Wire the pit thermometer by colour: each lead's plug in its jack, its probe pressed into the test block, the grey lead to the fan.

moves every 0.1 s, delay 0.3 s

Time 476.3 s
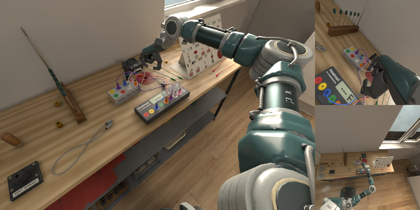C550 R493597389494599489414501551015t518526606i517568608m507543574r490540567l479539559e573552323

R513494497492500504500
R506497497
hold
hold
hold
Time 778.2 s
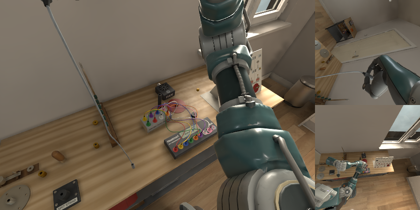C550 R460512304456578544412474460001t517534606i518556608m507545562r490543556l478541551e535541334

hold
hold
hold
hold
hold
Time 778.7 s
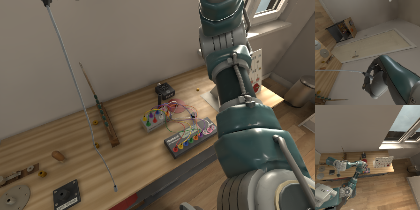C550 R460512304456578544412474460001t517534606i518556608m507545562r490543556l478541551e535541334

hold
hold
hold
hold
hold
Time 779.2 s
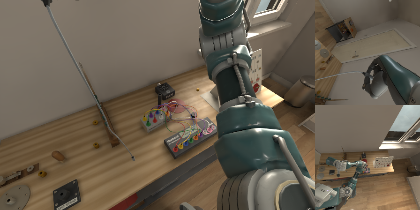C550 R460512304456578544412474460001t517534606i518556608m507545562r490543556l478541551e535541334

hold
hold
hold
hold
hold
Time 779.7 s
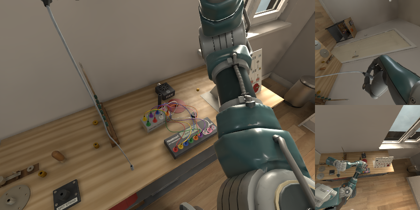C550 R460512304456578544412474460001t517534606i518556608m507545562r490543556l478541551e535541334

hold
hold
hold
hold
hold
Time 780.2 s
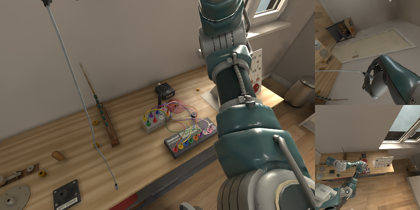C550 R460512304456578544412474460001t517534606i518556608m507545562r490543556l478541551e535541334

hold
hold
hold
hold
hold
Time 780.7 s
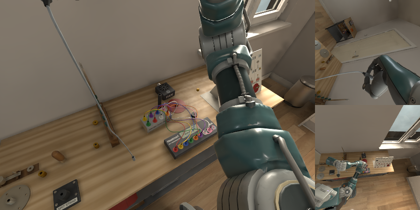C550 R460512304456578544412474460001t517534606i518556608m507545562r490543556l478541551e535541334

hold
hold
hold
hold
hold
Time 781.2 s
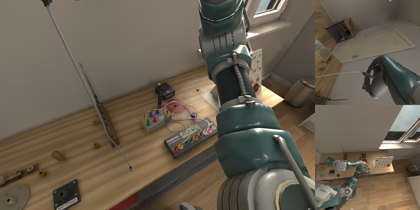C550 R460512304456578544412474460001t517534606i518556608m507545562r490543556l478541551e535541334

hold
hold
hold
hold
hold
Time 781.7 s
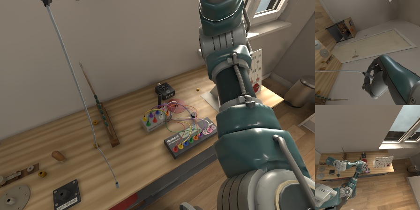C550 R460512304456578544412474460001t517534606i518556608m507545562r490543556l478541551e535541334

hold
R504501507500500499500
R509503515
R511506517
R508508511
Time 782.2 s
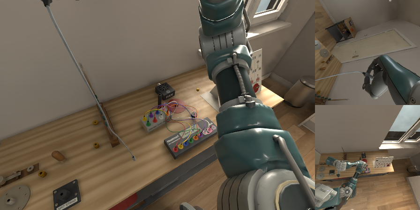C550 R460512305456579544412474460001t517534606i518556608m507545562r490543556l478541551e535542334

R502510499
R496512488500500499500
R491513478
R488513474500501499500
R487513475
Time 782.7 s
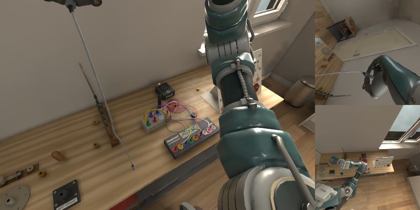C550 R463516310457579544412474460001t517534606i518556608m507545562r490543556l478541551e539547334

R488513479500500499500
R491512489
R496510498
R501507509
R504504513
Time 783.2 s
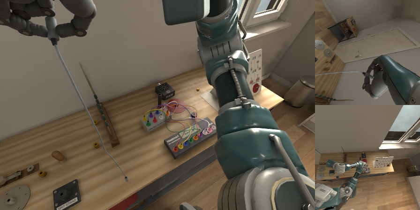C550 R458523300458580544412476460001t517534606i518556608m507545562r490543556l478541551e535546335

R503502510
hold
hold
hold
R500499498
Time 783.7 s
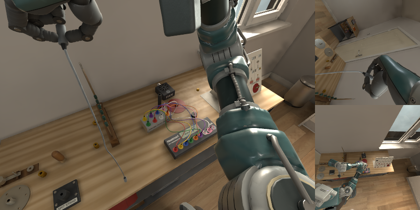C550 R459526304458580544412475460001t517534606i518556608m507545562r490543556l478541551e537550335

hold
R501499499
R500499499500500499500
hold
hold
